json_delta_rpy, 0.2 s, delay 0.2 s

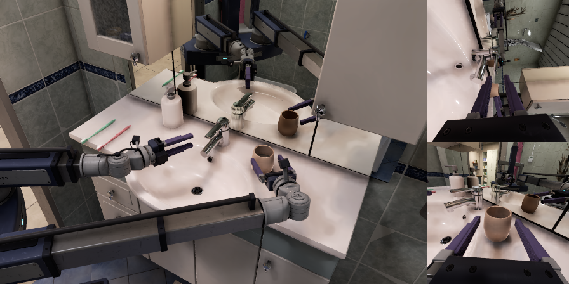R 919 34 72, 6 98 -19, 100 -6 0, 80. L 689 154 106, 95 31 -5, 5 2 100, 27. Camera 537 -703 804, 21 75 -63, 97 -26 1

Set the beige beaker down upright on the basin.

{"right": {"position": {"x": -0.7, "y": -12.3, "z": 7.7}, "rotation": {"roll": 2.0, "pitch": -0.2, "yaw": -0.1}}}
